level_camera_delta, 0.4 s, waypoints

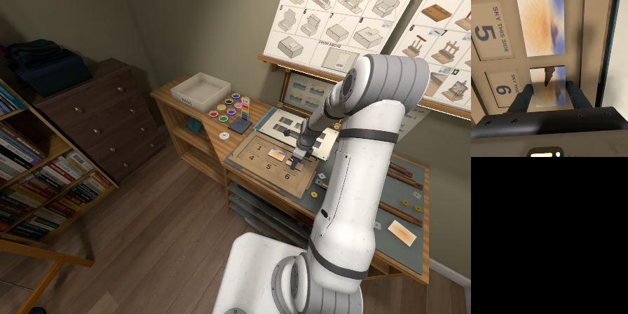R 293 673 500, 0 100 0, 57 0 82, 64. Base. Camera 1526, 0 78 62, 100 0 0

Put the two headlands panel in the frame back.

R503481494500499500501 B500500500
